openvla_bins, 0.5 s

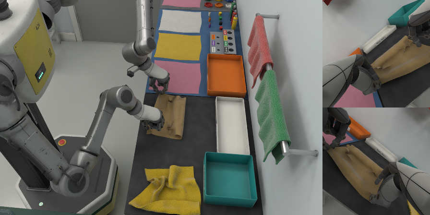R -33 82 1245, 3 64 76, 100 1 -4, 19, tips 15 26 134, 16 76 135, 7 47 80, -11 43 71. L -6 -70 1355, 3 64 76, -98 -13 14, 0, tips 17 -43 132, 18 -58 133, 7 -49 67, -11 -46 60. Base. Camera 1036, 0 -64 -77

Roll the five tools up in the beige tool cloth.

128 133 136 128 129 127 47 128 128 128 128 128 128 128 128 128 128 128 128 128 128 128 128 128 128 1 128 128 128 128 128 128 128 128 128 128 128 128 128 128 128
